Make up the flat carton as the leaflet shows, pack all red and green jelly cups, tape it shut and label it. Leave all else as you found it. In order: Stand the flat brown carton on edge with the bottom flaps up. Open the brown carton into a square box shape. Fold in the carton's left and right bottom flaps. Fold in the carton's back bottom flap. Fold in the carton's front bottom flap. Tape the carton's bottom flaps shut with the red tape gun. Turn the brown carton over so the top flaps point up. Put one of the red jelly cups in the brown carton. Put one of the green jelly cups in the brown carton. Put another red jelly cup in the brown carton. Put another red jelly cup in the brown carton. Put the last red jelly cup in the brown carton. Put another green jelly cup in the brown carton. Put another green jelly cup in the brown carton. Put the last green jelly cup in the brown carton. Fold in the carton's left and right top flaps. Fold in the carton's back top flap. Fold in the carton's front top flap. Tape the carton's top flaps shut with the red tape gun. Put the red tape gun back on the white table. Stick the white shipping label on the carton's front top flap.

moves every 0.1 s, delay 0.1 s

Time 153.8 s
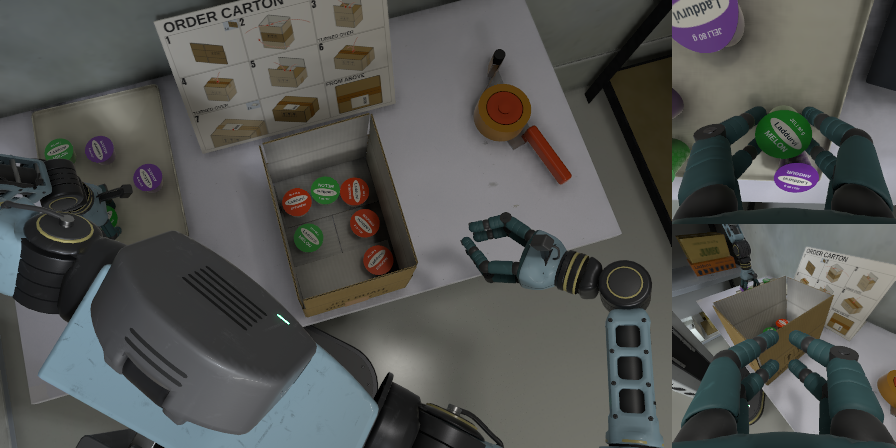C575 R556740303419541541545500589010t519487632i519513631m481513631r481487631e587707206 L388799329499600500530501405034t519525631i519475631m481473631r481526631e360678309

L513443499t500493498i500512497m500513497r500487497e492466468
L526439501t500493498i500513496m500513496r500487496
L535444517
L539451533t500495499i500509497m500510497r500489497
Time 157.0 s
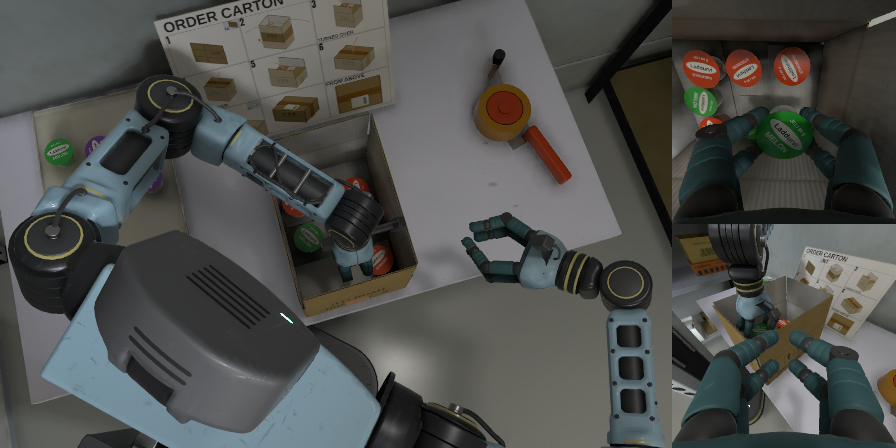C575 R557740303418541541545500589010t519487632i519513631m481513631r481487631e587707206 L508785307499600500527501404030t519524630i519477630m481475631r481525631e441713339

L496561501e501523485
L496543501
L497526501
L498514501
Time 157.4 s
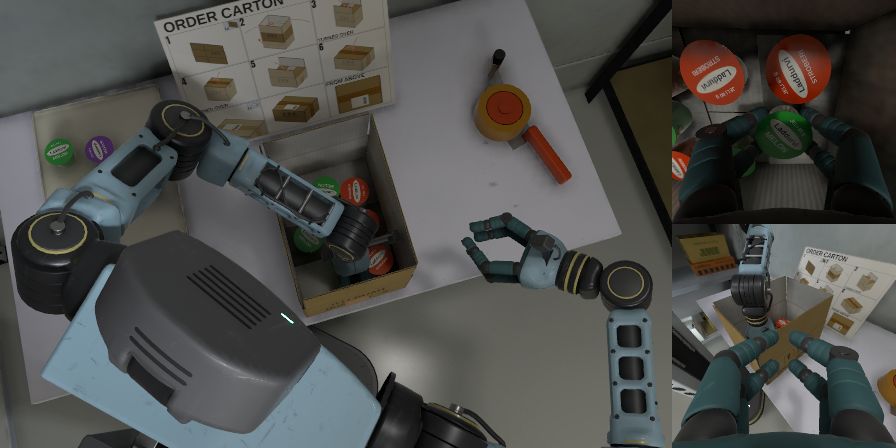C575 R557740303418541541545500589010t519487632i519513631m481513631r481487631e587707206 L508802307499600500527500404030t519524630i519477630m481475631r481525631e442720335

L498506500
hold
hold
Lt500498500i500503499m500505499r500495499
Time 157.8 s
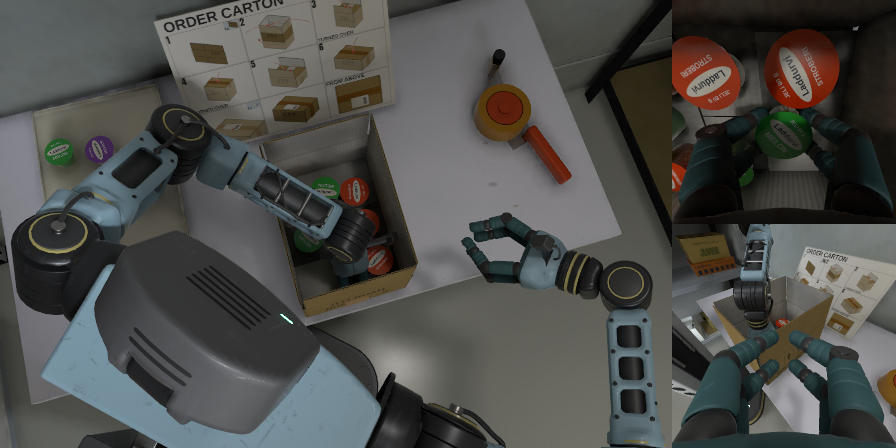C575 R557740303418541541545500589010t519487632i519513631m481513631r481487631e587707206 L508804307500600500527500404030t519523630i519477630m481475631r481525631e442720334

Lt500501500i500501500m500501500r500501500
L499500500t500502500i500498500m500498500r500502500
Lt500504500i500496500m500496500r500504500
Lt500511500i500488500m500489500r500510500
Lt500512500i500487500m500489500r500511500
Li500490500m500492500r500508500
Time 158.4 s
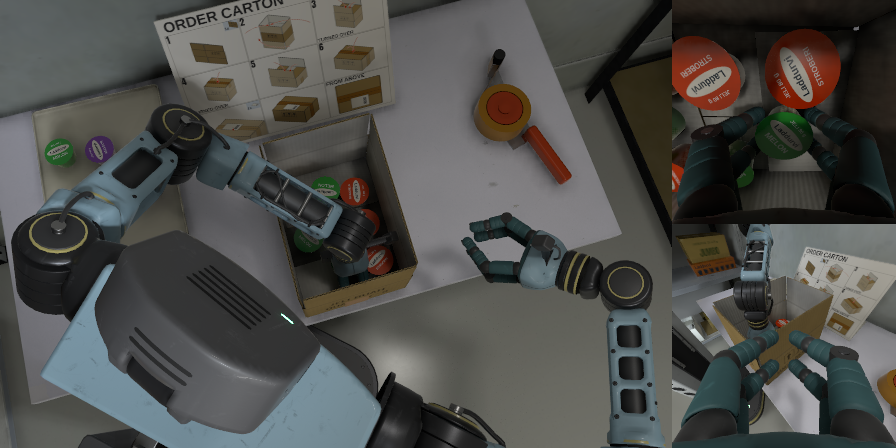C575 R557740303418541541545500589010t519487632i519513631m481513631r481487631e587707206 L508804307500600500527500404049t519533630i519468631m481467631r481533631e442721334

Lt500504500
Lt500501501
hold
L499498499
L499496499
L499483499i500500501
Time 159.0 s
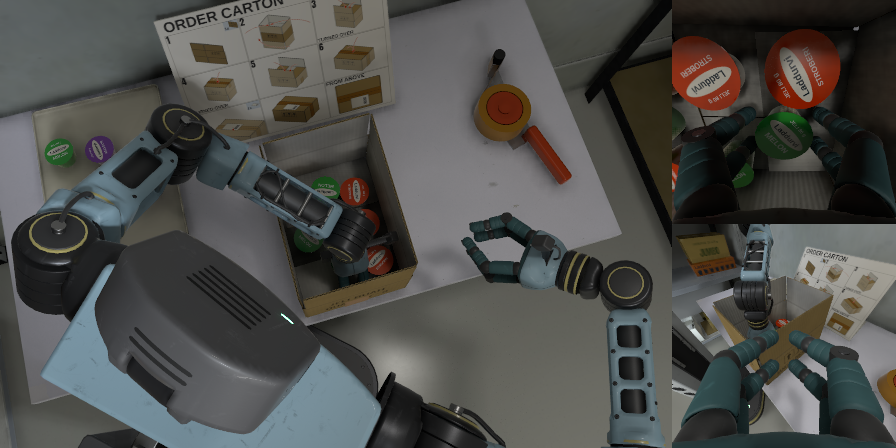C575 R557740303418541541545500589010t519487632i519513631m481513631r481487631e587707206 L508803307500600500527500404058t519537631i519463630m481463631r481537631e442720334

L499463500500499500500
L499443500e496478516
L499429500e497472518
L499422499e500469518
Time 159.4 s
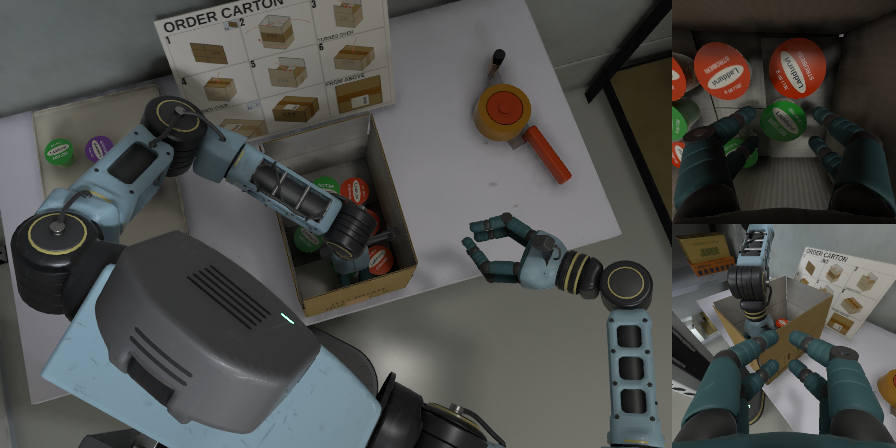C575 R557740303418541541545500589010t519487632i519513631m481513631r481487631e587707206 L508790307500600500528500404058t519537631i519463631m481463631r481537631e440714339

L499419499e502468516
L497419500
L493420502
L479432507
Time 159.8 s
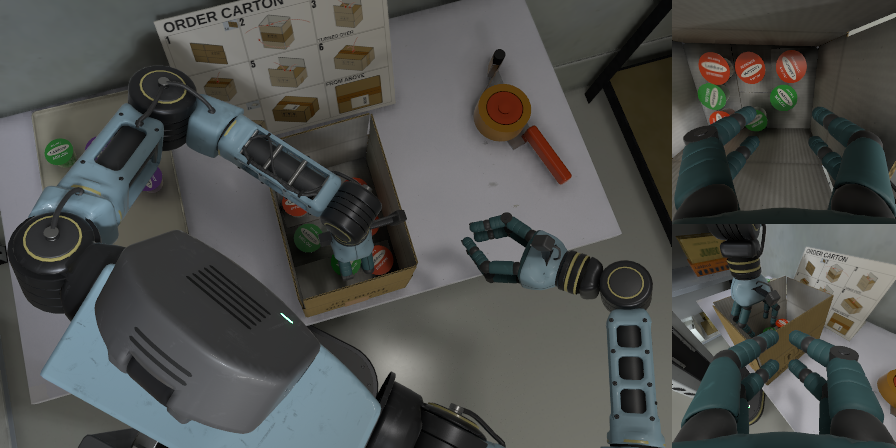C575 R557740303418541541545500589010t519487632i519513631m481513631r481487631e587707206 L507760307501600500528500404058t519537631i519463631m481463631r481537631e440704344

L458451515
L440473525
L432489534e423486507
L434499543
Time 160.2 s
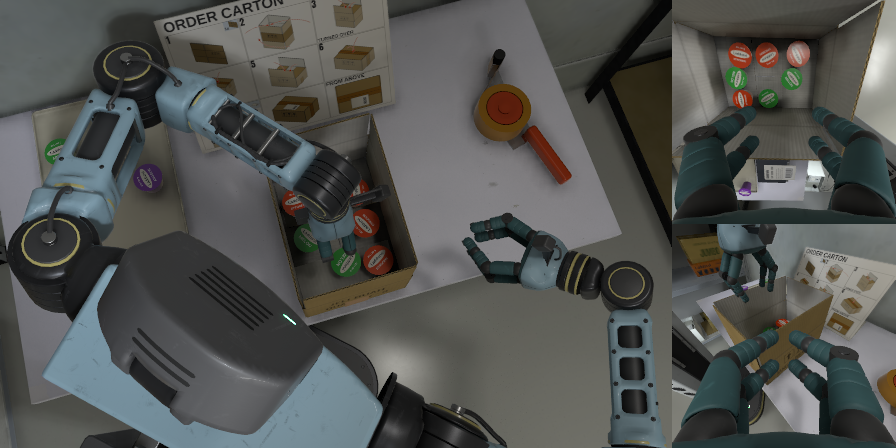C575 R557740303418541541545500589010t519487632i519513631m481513631r481487631e587707206 L491747315501600500528500404058t519537631i519463631m481463631r481537631e422698348

L439503551
L442506555
L441508555
L436512549
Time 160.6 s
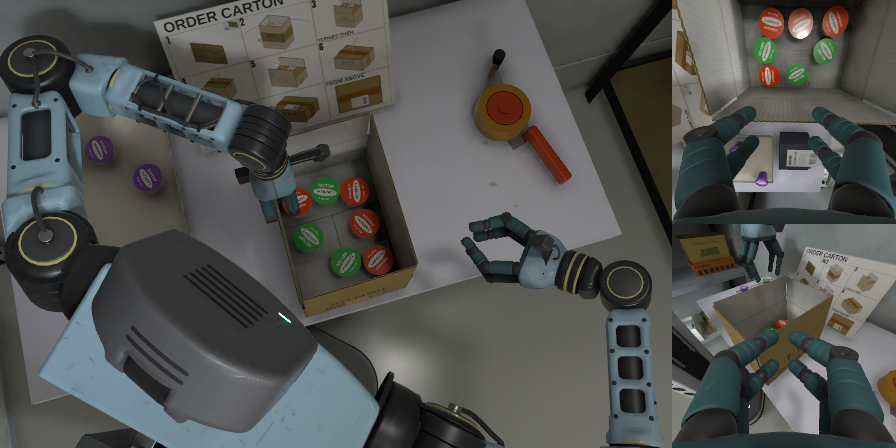C575 R557740303418541541545500589010t519487632i519513631m481513631r481487631e587707206 L474748330500600500528500404058t519537631i519463631m481463631r481537631e395693343

L431515542
L427518534
L425520526
L424522517
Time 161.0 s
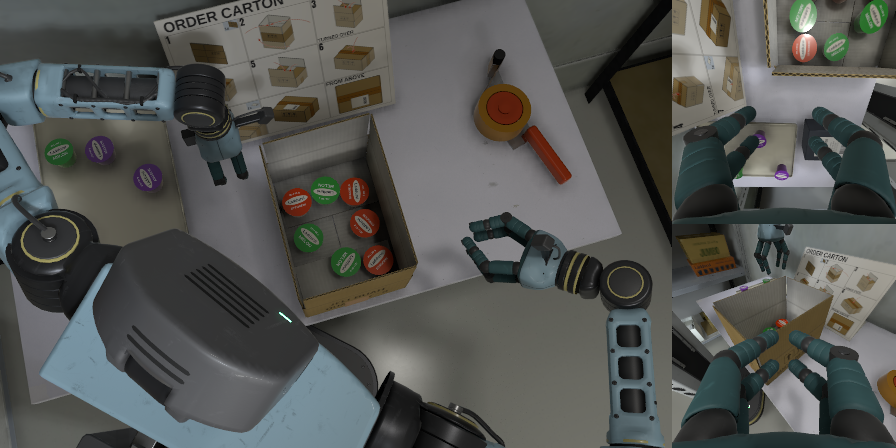C575 R556740303418541541545500589010t519487632i519513631m481513631r481487631e587707206 L447754346500600500528500404058t519537631i519463631m481463631r481537631e373688329

L424523508
L424524499500499501500
L424525490e471474446
L426526492
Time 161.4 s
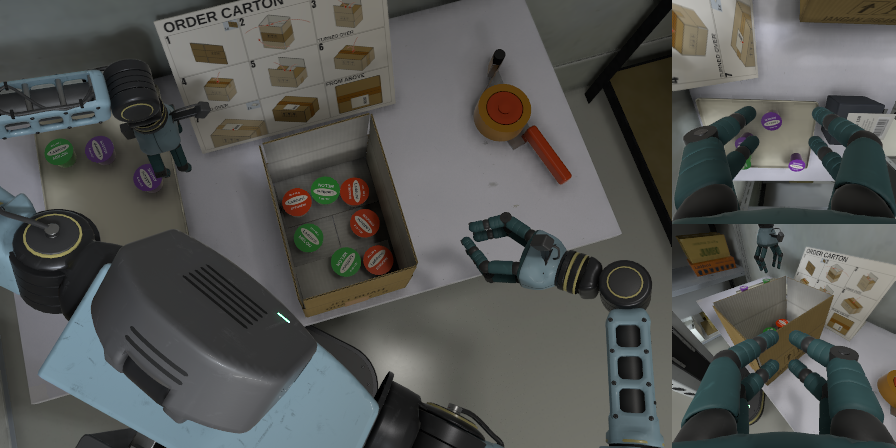C575 R556740303418541541545500589010t519487632i519513631m481513631r481487631e587707206 L425762348500600500528500404058t519537631i519463631m481463631r481537631e360679311

L428527502
L429528514
L429528523
L429528526
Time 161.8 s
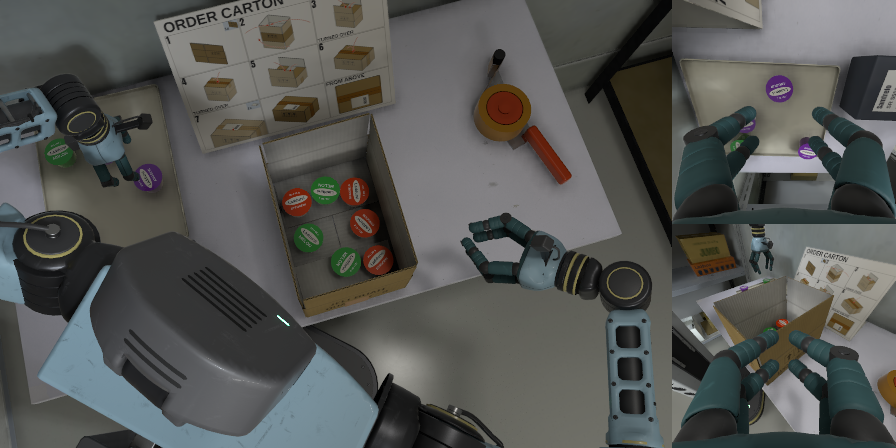C575 R556740303419541541545500589010t519487632i519513631m481513631r481487631e587707206 L400771349500600499528499404058t519537631i519463631m481463631r481537631e357674302

L429528527
L429528526
L431530526
L442534522
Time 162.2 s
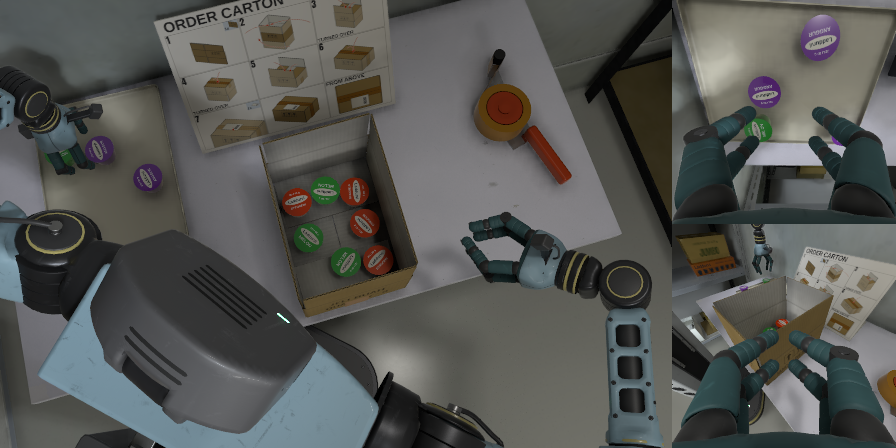C575 R556740303419541541545500589010t519487632i519513631m481513631r481487631e587707206 L375781358500600499528499404058t519537631i519463631m481463631r481537631e358676305

L462541514
L482539507
L495527502
L500514500
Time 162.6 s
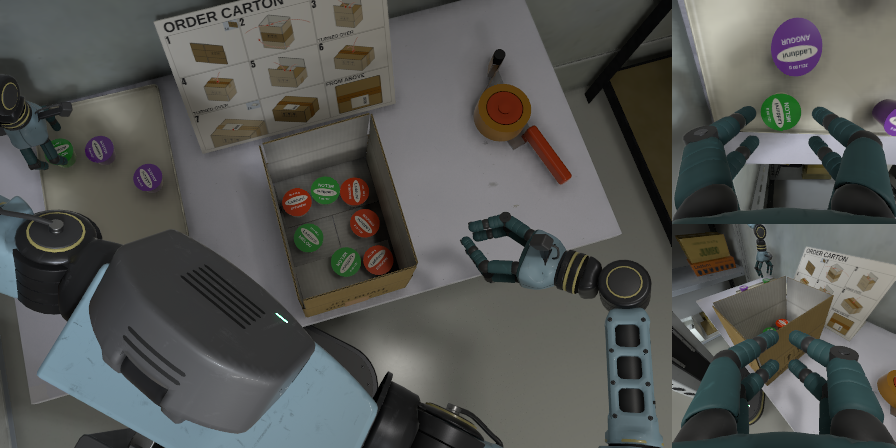C575 R556740303419541541545500589010t519487632i519513631m481513631r481487631e587707206 L362794363500600499528499404058t519537631i519463631m481463631r481537631e361683313

hold
hold
hold
hold
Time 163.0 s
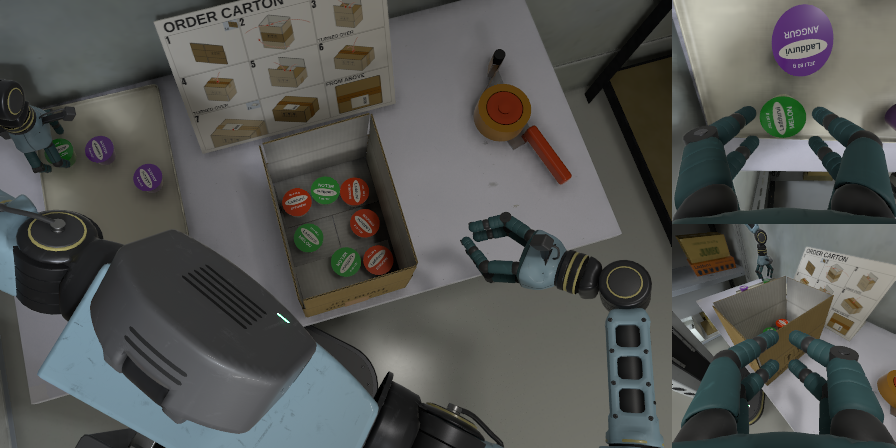C575 R556740303419541541545500589010t519487632i519513631m481513631r481487631e587707206 L362797363499600500528500404058t519537631i519463631m481463631r481537631e362683314

hold
hold
L503502500
L505507501501500499500
L505517501
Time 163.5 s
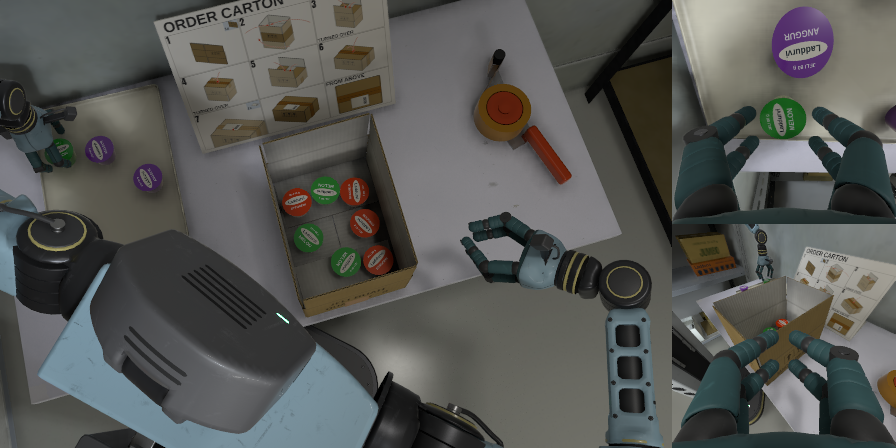C575 R556740303419541541545500589010t519487632i519513631m481513631r481487631e587707206 L363798364500600500528500404058t519537631i519463631m481463631r481537631e362684314

L502525501
L501521500
L500511500
hold
